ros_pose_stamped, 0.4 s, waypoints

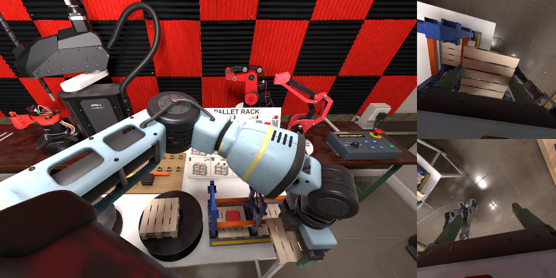R 338 -409 312, 0 -1 -100, 0 -100 1, 110. L 416 -78 139, -1 0 -100, -87 -50 1, 99. Base. Head 27 40. Camera 177 38 599, 68 35 -64, 45 -89 0
right_pose: {position: {x: 0.3380, y: -0.4092, z: 0.3121}, orientation: {x: 1.000, y: 0.000, z: 0.000, w: 0.003}}
right_gripper: {position: 0.1100}
left_pose: {position: {x: 0.4162, y: -0.0777, z: 0.1387}, orientation: {x: 0.865, y: -0.502, z: -0.004, w: 0.004}}
left_gripper: {position: 0.0992}
base: {forward: 0.0000, left: 0.0000, turn_left: 0.000}
head: {pan: 0.470, tilt: 0.699}

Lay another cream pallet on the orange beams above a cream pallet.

right_pose: {position: {x: 0.3380, y: -0.4090, z: 0.3127}, orientation: {x: 1.000, y: 0.000, z: 0.000, w: 0.003}}
left_pose: {position: {x: 0.4840, y: -0.0408, z: 0.1295}, orientation: {x: 0.865, y: -0.502, z: 0.000, w: 0.004}}
left_gripper: {position: 0.0893}
